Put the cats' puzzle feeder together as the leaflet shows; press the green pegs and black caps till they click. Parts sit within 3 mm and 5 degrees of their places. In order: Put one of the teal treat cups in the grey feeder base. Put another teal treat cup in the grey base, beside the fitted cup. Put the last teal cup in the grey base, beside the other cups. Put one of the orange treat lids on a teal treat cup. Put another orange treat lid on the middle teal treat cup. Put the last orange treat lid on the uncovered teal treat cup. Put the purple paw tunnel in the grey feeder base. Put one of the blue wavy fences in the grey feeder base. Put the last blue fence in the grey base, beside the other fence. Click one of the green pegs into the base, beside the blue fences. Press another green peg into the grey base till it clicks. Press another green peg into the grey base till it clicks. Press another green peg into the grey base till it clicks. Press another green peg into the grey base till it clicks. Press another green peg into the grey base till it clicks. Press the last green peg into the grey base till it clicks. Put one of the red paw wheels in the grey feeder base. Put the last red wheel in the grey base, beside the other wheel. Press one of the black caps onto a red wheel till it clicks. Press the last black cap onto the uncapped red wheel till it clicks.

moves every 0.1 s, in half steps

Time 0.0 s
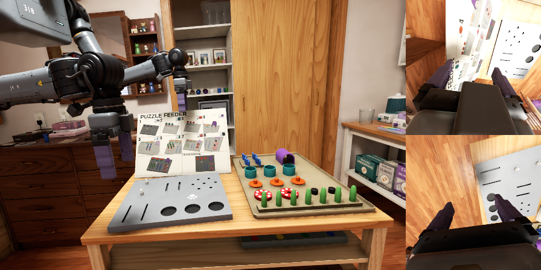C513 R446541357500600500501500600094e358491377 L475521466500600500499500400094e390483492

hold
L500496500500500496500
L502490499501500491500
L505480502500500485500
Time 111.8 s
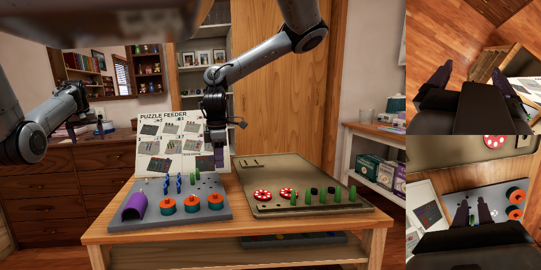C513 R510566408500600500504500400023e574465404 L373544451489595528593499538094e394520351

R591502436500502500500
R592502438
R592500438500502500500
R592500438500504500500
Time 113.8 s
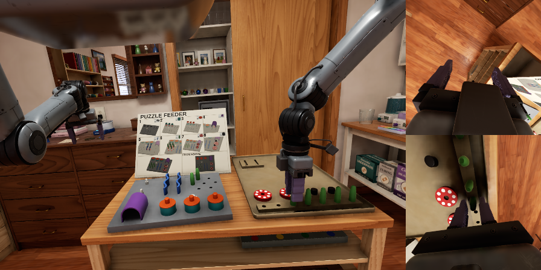C513 R557581376500600500500500400028e608454359 L373544451489595528593500538094e394520351

R500530500
R501514502
hold
hold
R500500500500500500480
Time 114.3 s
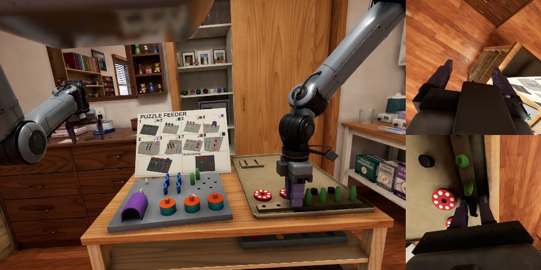C513 R557584376500600500500500400028e607456362 L373544451489595528593500538094e394520351

hold
hold
hold
hold
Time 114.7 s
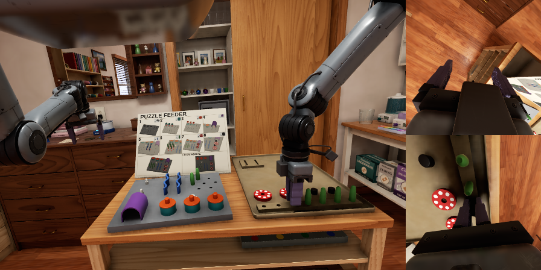C513 R557584376500600500500500400014e607456362 L373544451489595528593500538094e394520351

hold
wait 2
R500484500
R500464500
R499444503
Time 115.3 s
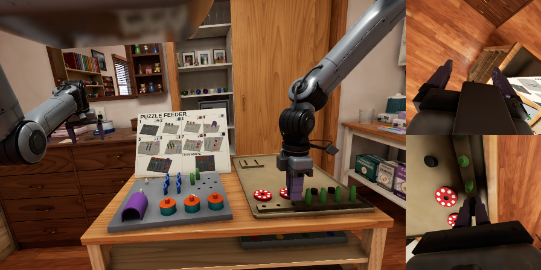C513 R557578376500600500500500400014e608454360 L373544451489595528593499538094e394520351

R493432504
R469432514
R441444527
R421468535499498498500
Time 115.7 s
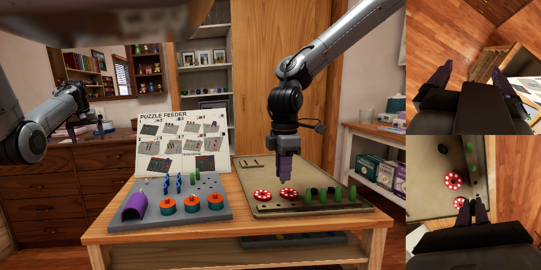C513 R549565380500600501500501400014e608450359 L373544451489595528593500538094e394520351

R409490539499496498500
R406500540e442542615
R408500539498498501500e432536609
R408500541e424534599
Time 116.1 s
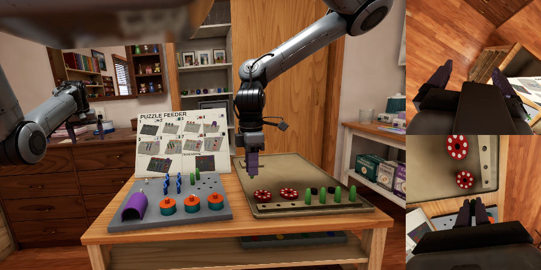C513 R528564389500600500502500400014e596459382 L373544451489595528593500538094e394520351

R406500540500496500500e419530590
R408500539e414526581
R408500541500498500500e413522571
R408500539500498500500e411518564
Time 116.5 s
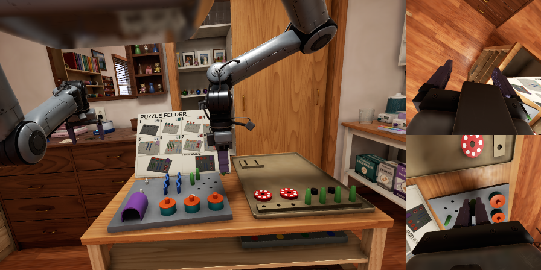C513 R507564398500600500504500400014e577465400 L373544451489595528593500538094e394520351

R408502539500496500500
R413516538
R424530532
R450548520
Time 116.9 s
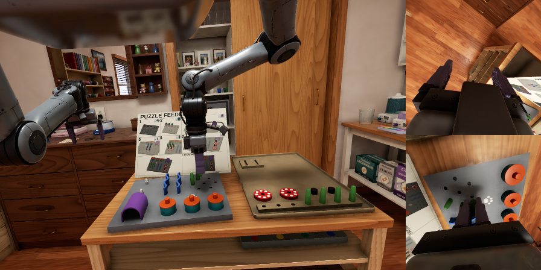C513 R489569405500600499506499400014e558470410 L373544451489595528593500538094e394520351

R478560509503498501500
R496552501
R502534499
R503516501
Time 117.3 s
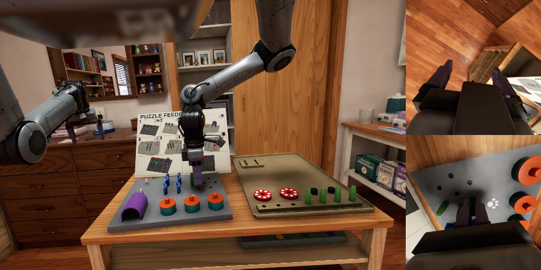C513 R488579406500600500507500400014e554476409 L373544451489595528593500538094e394520351

hold
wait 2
R500500500
R500502500
R500506500
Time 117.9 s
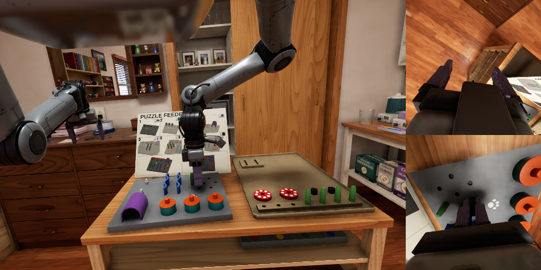C513 R488579406500600501507501400014e554477408 L373544451489595528593500538094e394520351

R500508500
R500510500
R498512501
R498514501
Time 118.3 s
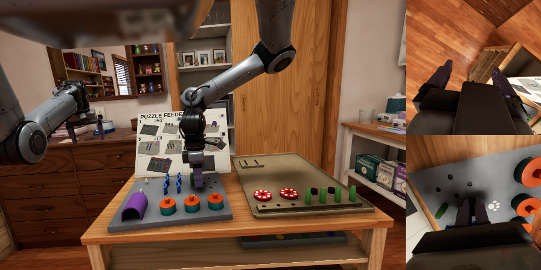C513 R488581406500600500507500400014e554478408 L373544451489595528593499538094e394520351

R498516501
R498516501
hold
R498502501e497496503
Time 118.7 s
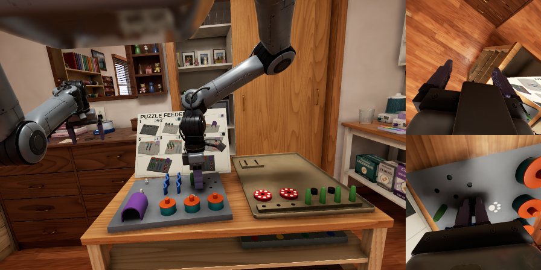C513 R488582406500600500507500400014e554478408 L373544451489595528593499538094e394520351

hold
R498500501
hold
hold
R498500501498500501510
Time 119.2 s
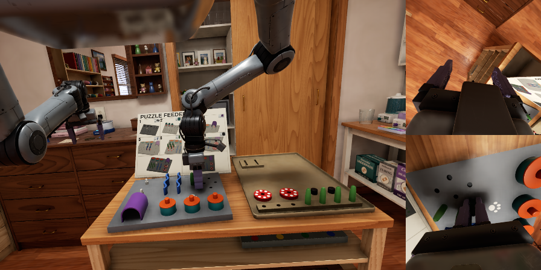C513 R488582406500600500507500400014e553478408 L373544451489595528593499538094e394520351

R498500501500500500509
hold
hold
hold
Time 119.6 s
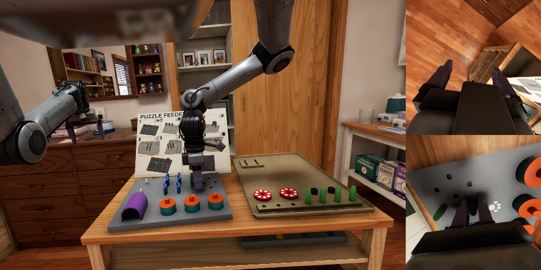C513 R488582406500600500507500400024e553478408 L373544451489595528593500538094e394520351

hold
hold
hold
R500482500
R502460499
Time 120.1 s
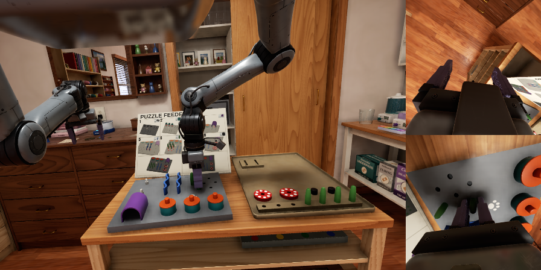C513 R488579406500600500507500400023e554477409 L373544451489595528593500538094e394520351

R510438497
R524428490
R556444478498502501500
R586470467e585468469
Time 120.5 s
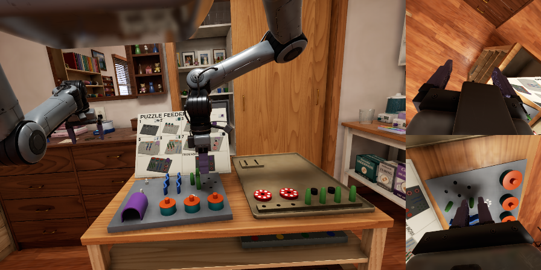C513 R497567403500600500506500400023e562470408 L373544451489595528593499538094e394520351

R603490459499504498500e595472456
R603498461500504500505
R603500459
R603500459500502500500
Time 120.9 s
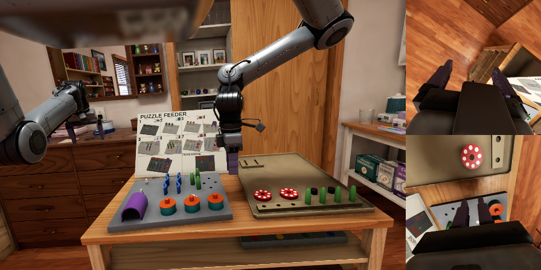C513 R520566394500600500504500400023e584464395 L373544451489595528593499538094e394520351

R603502459
R603502461500502500500
R603500461500504500500
R603500459
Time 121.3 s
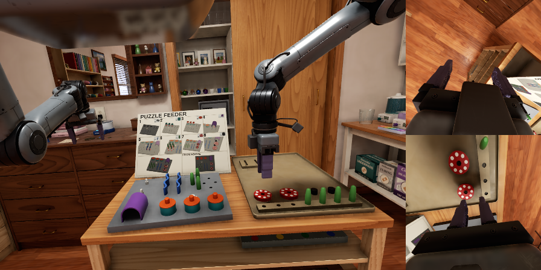C513 R543566385500600500502500400028e602456373 L373544451489595528593499538094e394520351

R603500461500502500500
R601500462500502500500
R592504465500502500500
R575508472500502500500
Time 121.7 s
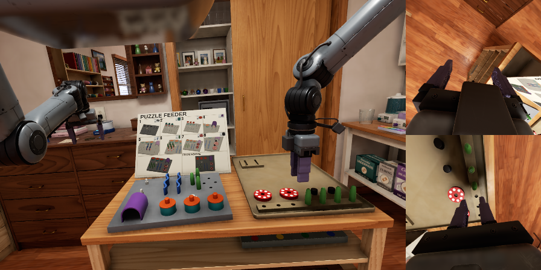C513 R564566377500600500500500400028e611446350 L373544451489595528593499538094e394520351

R545518484
R519526494
R502518499
hold
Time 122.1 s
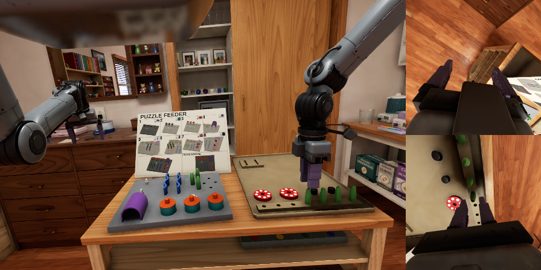C513 R568570376500600500500500400028e611445347 L373544451489595528593500538094e394520351

hold
R500516500
R499534503
R499546503
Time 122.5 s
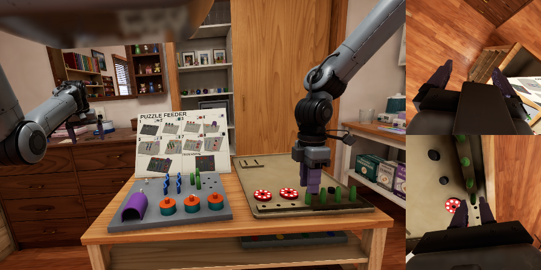C513 R568575376500600500500500400028e611447350 L373544451489595528593500538094e394520351

R498550501
R499542498
R500530500
R500514500
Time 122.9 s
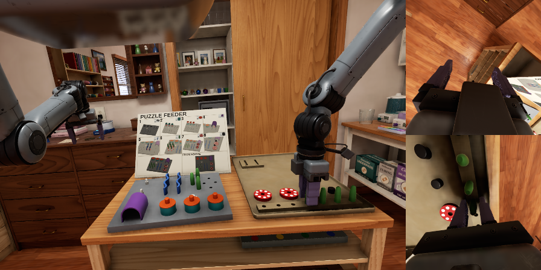C513 R568584376500600500500500400028e609452356 L373544451489595528593500538094e394520351

hold
R500500500
R500500500500500500480
hold
hold
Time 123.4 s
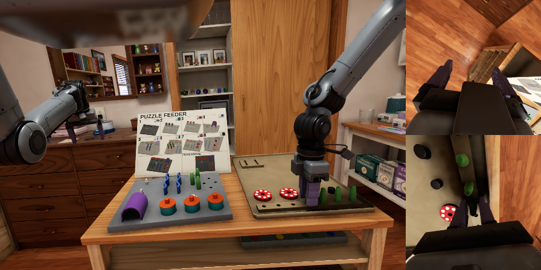C513 R568584376500600500500500400021e609452356 L373544451489595528593500538094e394520351

hold
hold
hold
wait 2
R500482500
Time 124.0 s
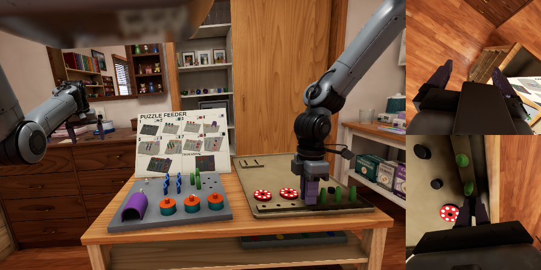C513 R568583376500600500500500400014e609452356 L373544451489595528593500538094e394520351

R500462500
R499438503
R490424507
R462432520
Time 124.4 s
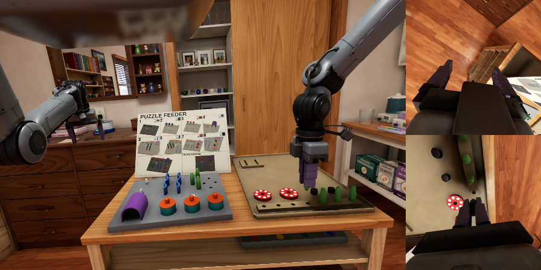C513 R566569377500600500500500400014e611446349 L373544451489595528593499538094e394520351

R432452536
R410476547500498500500e480534582
R405492551500496500500e463540610
R405498553499496498500
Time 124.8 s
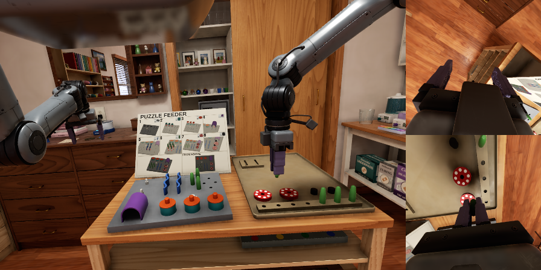C513 R546564387500600500502500400014e607451364 L373544451489595528593500538094e394520351

R405502551
R402502550500498500500
R402500550
R403498551500496500500
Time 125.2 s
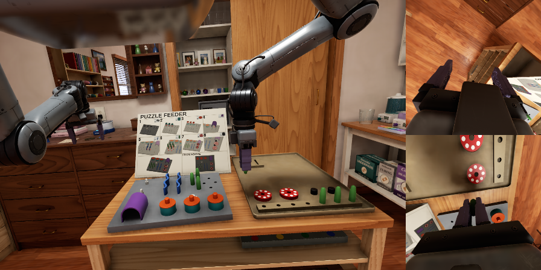C513 R525564398500600500503500400014e592460388 L373544451489595528593500538094e394520351

R403500551e416520585
R405500551500498500500e413516576
R406502548500498500500e411516564
R406510548500496500500e410520553
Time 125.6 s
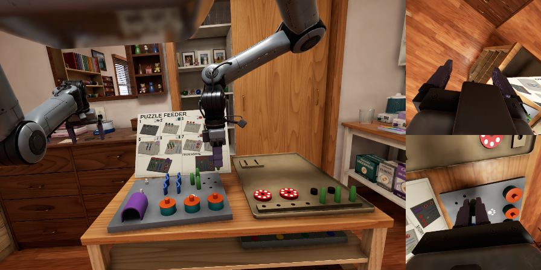C513 R504565410500600500505500400014e573464404 L373544451489595528593500538094e394520351

R414522546e415522542
R442546529e438528522
R473564515
R493558504
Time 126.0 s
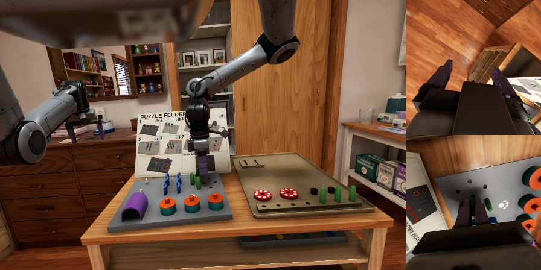C513 R493576415501600500506500400014e558471410 L373544451489595528593500538094e394520351

R498538501
R500518500
R502506499
hold
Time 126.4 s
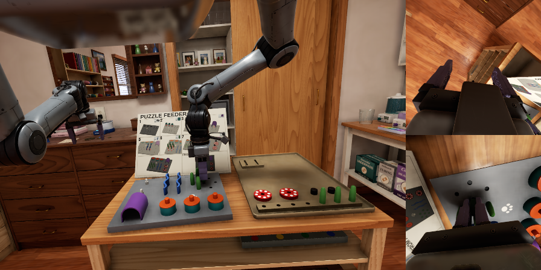C513 R493579415500600500506500400014e557473409 L373544451489595528593500538094e394520351

hold
hold
R500502500
R500504500
R500508500
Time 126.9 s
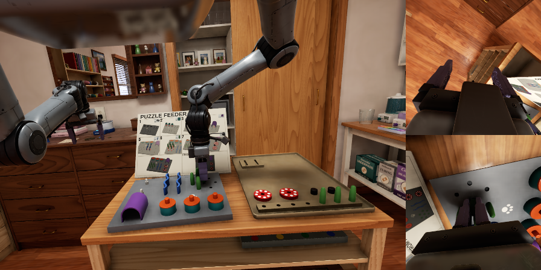C513 R493580415500600500506500400014e557474409 L373544451489595528593500538094e394520351

R500510500
R500510500
R500512500
R500516500
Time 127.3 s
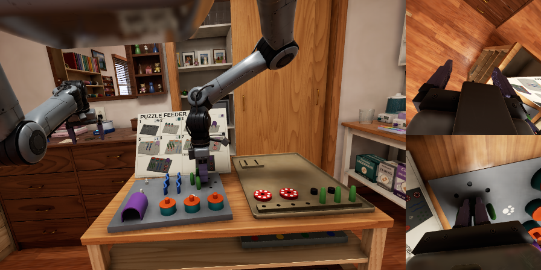C513 R493581415500600500506500400014e556474409 L373544451489595528593499538094e394520351

R500518500
R500514500
R500502500
R500500500
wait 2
R500500500500500500510
R500500500500500500509
